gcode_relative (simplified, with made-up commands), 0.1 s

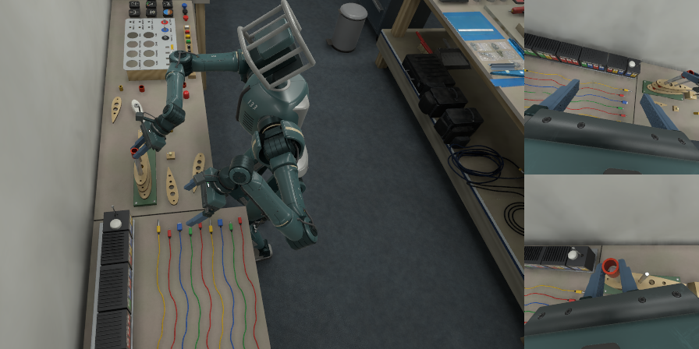R 542 114 260, 71 20 -68, 27 -96 0, 25. L 361 439 407, 67 0 -74, 0 -100 0, 110. Base. Camera 346 1002 1357, -18 -55 -81, -98 16 11

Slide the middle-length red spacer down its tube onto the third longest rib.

T1 G91 G1 X0.8 Y-0.5 Z-7.4 A0.0 B0.0 C0.0 S16.8
